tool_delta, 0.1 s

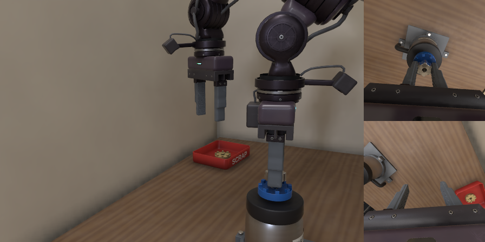R 57 139 661, 0 100 0, -46 0 89, 66. L 141 198 453, 0 100 0, -34 0 -94, 28. Base. Camera 358, -1 23 97, 100 3 0

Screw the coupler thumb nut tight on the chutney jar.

R500500500 L500500500500500556473 B500500500
